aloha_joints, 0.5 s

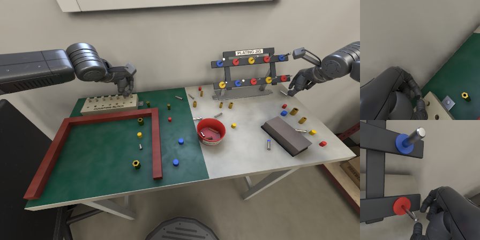R joints 119 49 -120 73 82 -50 57, 679 -383 28, 5 14 -99, 91 -42 -1, 11, tips 18 29 106, 18 66 108, 6 43 74, -10 40 66, -21 39 59. L joints 127 55 -120 105 68 -53 59, 589 273 50, 8 0 -100, -100 0 -8, 0, tips 17 -36 106, 19 -54 108, 7 -45 62, -10 -42 56, -22 -41 51. Torso joints 180. Base. Camera 161 10 408, 64 9 -76, 12 -99 -2
[2.219, 0.967, -2.090, 1.835, 1.181, -0.932, 1.032, 0.00, 0.017, -0.036, 0.106, 0.019, -0.054, 0.108, 0.007, -0.045, 0.062, -0.010, -0.042, 0.056, -0.022, -0.041, 0.051, 2.083, 0.853, -2.100, 1.267, 1.435, -0.868, 1.001, 0.11, 0.018, 0.029, 0.106, 0.018, 0.066, 0.108, 0.006, 0.043, 0.074, -0.010, 0.040, 0.066, -0.021, 0.039, 0.059, 0.180, 0.000, 0.000, 0.000]

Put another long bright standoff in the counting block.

[2.221, 0.969, -2.090, 1.836, 1.182, -0.932, 1.031, 0.00, 0.018, -0.042, 0.104, 0.020, -0.048, 0.105, 0.007, -0.045, 0.062, -0.011, -0.042, 0.056, -0.021, -0.041, 0.051, 2.038, 0.793, -2.083, 1.171, 1.443, -0.853, 0.982, 0.11, 0.018, 0.028, 0.106, 0.018, 0.066, 0.108, 0.006, 0.044, 0.074, -0.010, 0.040, 0.066, -0.021, 0.039, 0.059, 0.180, 0.000, 0.000, 0.000]
